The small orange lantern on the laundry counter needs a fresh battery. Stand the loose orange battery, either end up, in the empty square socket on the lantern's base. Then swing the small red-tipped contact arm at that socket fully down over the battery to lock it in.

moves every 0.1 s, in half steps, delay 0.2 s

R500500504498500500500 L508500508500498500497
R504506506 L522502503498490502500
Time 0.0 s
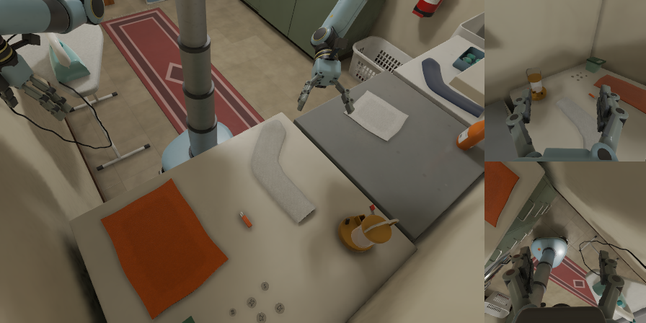C558 R386628357499600498402499518104e400602435 L564622363490520403401499510104e605560475

R509508510496500498500 L528492495495482514494
R514512509494502496500 L537480486488468531500
R514514509492502496500 L549474479482454545493
R519516511492502496500 L555474479479446557500
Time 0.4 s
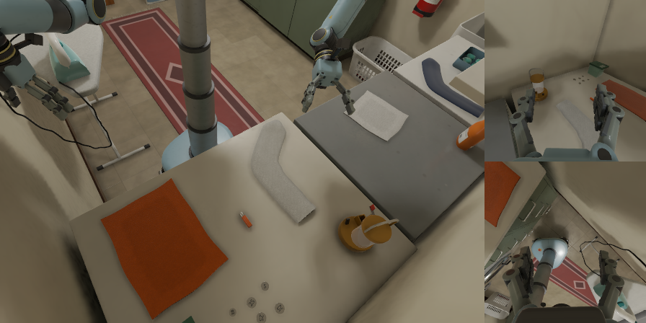C558 R388629358500600497402500518104e401602437 L567621361497517402400493502095e604562476

R523518517488502495500 L553480481477442565492
R529520519486504493500 L547492488478440569500
R531522520484504491500 L538504492478442573491
R535520522481506489500 L522514497478444575500
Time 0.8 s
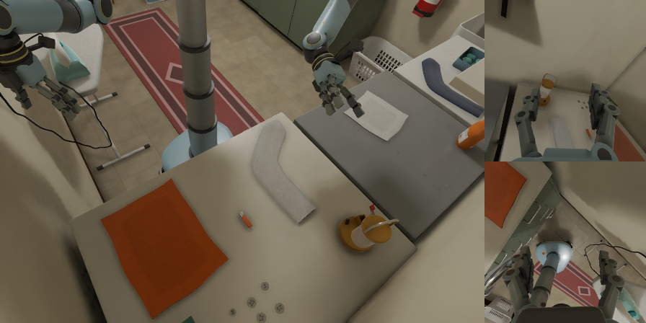C558 R392632360503599490402505519104e403605442 L577617356528508404417453471081e595575480

R539518528479506487500 L508524498478446577491
R544514532479508487500 L488534497480448579500
R544512534477508487500 L470540494482452579492
R540506534479510485500 L447544489484456581500
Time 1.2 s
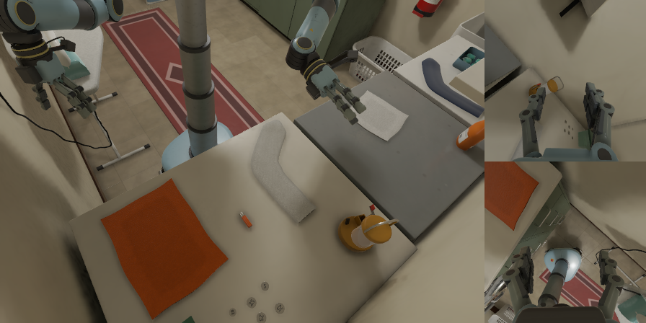C558 R399635364510597477404515522104e407610453 L580620354557518420467416458067e579593479

R536500532481510485500 L427544484486460583492
R532494530483510487500 L405538477488464583500
R530494531481508487500 L389530474490470581494
R526494529483508489500 L384520472492476575500
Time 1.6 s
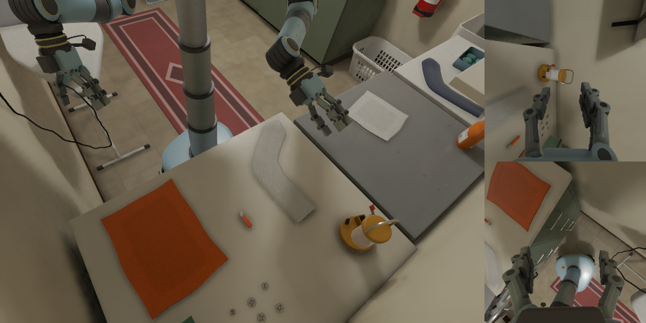C558 R406635370516591463407527526104e412613467 L568628351562545435530411467053e559607471

R519492525488506491500 L387512474495482566500
R517492519492506492500 L405504477499488552500
R515492517494506492500 L427500484500492538500
R511496513494504494500 L456498492499496524500
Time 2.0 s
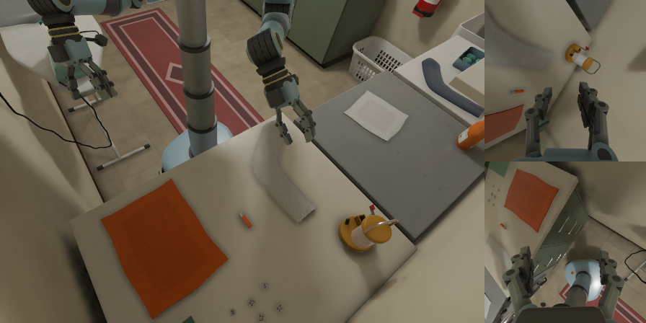C558 R411633375520586453411536527104e416614479 L544631345543568441574436480048e539613460

L482500501499500510497
R502502506 L498502504
L504504504500500500500
hold
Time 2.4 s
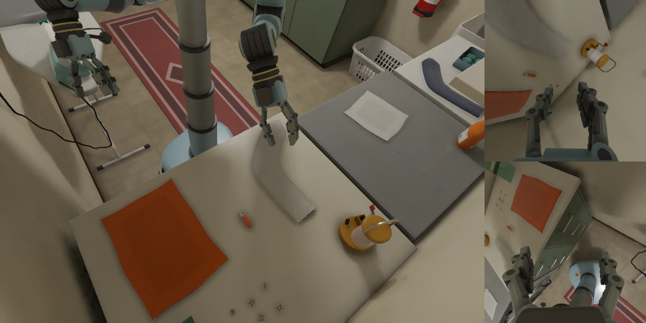C558 R412632376521583449413539528104e418613483 L536631343535574442583447482045e532614455

hold
hold
hold
hold
hold
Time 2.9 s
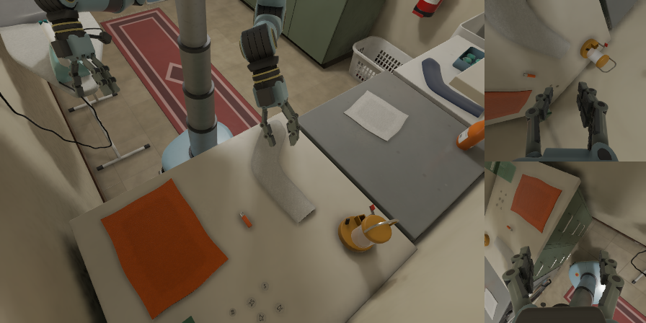C558 R412632376521584449412539528104e418613483 L536631342535574442583447482045e532614455

R504506506 L502504506
L502506508
hold
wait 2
R500506504 L502504504
